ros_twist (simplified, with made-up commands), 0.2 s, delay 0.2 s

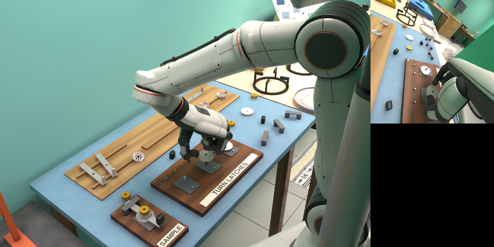R 437 106 52, 0 0 -100, -13 -99 0, 19, tips 24 38 155, 24 95 156, 9 64 89, -15 61 80, -31 59 72. Base. Camera -288 490 736, 75 -34 -57, -44 -90 -4

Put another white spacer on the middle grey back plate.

twist: {linear: {x: 0.003, y: -0.003, z: -0.010}, angular: {x: 0.00, y: 0.00, z: 0.00}}
gripper: {position: 0.004}
thumb: {thumb_x: 0.000, thumb_y: 0.000, thumb_z: 0.000}
index: {index_x: 0.000, index_y: 0.000, index_z: 0.000}
middle: {middle_x: 0.000, middle_y: 0.000, middle_z: 0.000}
ring: {ring_x: 0.000, ring_y: 0.000, ring_z: 0.000}
little: {little_x: 0.000, little_y: 0.000, little_z: 0.000}
cmd_vel: {linear: {x: 0.000, y: 0.000}, angular: {z: 0.00}}
